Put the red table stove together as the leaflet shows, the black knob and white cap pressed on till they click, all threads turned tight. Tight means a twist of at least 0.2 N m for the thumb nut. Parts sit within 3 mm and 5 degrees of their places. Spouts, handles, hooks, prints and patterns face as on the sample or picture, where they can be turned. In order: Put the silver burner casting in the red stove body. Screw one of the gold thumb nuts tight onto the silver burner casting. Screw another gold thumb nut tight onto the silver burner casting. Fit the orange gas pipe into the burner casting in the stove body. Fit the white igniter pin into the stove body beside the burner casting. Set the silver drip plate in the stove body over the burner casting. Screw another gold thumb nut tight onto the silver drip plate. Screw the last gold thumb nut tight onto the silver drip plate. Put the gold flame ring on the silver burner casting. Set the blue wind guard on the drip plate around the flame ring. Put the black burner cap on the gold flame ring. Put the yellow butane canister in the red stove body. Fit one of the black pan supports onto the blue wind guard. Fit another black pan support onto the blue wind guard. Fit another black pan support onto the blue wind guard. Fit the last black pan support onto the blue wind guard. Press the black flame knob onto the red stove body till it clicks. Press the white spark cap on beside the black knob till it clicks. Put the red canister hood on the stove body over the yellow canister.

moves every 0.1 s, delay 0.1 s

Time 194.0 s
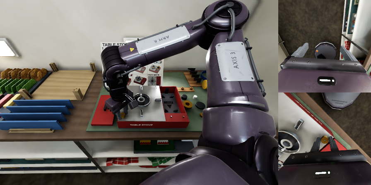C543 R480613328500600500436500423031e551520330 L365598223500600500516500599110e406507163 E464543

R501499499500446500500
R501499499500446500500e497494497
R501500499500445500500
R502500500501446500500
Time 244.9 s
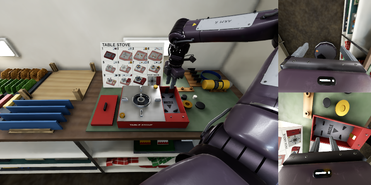C543 R545604370499600500533501405036e585514311 L365598223500600500516500599110e406507163 E464543

R545508477500491499535e526505474
R544510478500492499500e520500473
R537518481500493500500
R529524485500494500500
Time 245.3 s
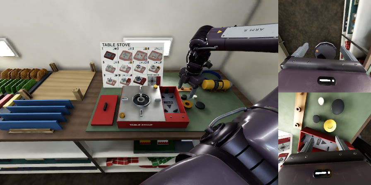C543 R564609361500600501545501411078e597516299 L365598223500600500516500599110e405507163 E464543

R517524491
R507520496
R502511499500500499500
R500503499
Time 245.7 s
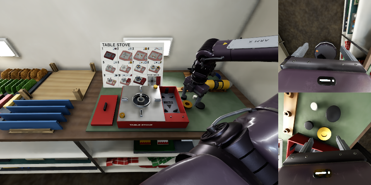C543 R570619358500600500548500413078e600518295 L365598223500600500516500599110e405507163 E464543

hold
hold
R501506500
R502513501500499500500
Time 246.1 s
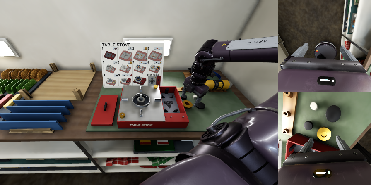C543 R570619358500600501549500413078e600518296 L365598223500600500516500599110e405507163 E464543

R502518501
R501520500499499500500
R501517499
R501512499
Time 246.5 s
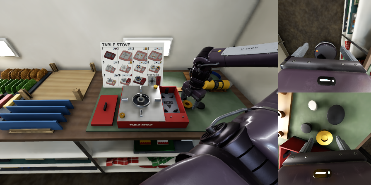C543 R571628359500600499550499413078e600522299 L365598223500600500516500599110e405507163 E464543

R500505499501500500500
R500501499
hold
hold
